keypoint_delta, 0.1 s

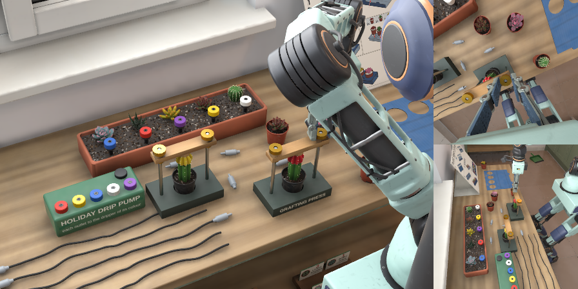R 237 1009 1130, -1 100 0, 97 1 26, 28. Base. Camera 1183, 1 68 73, 100 -2 0

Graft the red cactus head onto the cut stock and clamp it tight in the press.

R500500500508500510492500490 B500500500
